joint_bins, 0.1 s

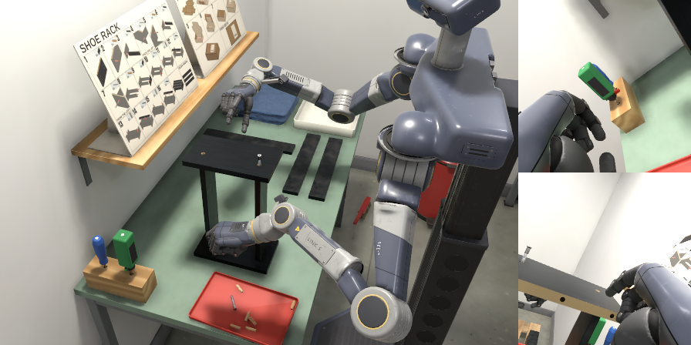R joints 31 53 -41 68 110 -78 -56, 547 -54 385, -5 70 -71, 24 70 68, 55, tips 15 -1 124, 15 94 125, 6 44 74, -10 41 66, -21 39 60. L joints 86 55 -114 116 1 -52 60, 479 269 202, 31 7 -95, -95 -6 -32, 6, tips 18 -32 106, 18 -62 108, 6 -43 74, -10 -40 66, -22 -39 59. Torso joints 711. Base. Camera 153 1005 1093, 23 -75 -62, -96 -30 0

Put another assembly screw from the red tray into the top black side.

127 129 128 125 128 128 127 146 128 128 128 128 128 128 128 128 128 128 128 128 128 128 128 135 119 123 120 126 132 135 16 128 128 128 128 128 128 128 128 128 128 128 128 128 128 128 128 128 128 128
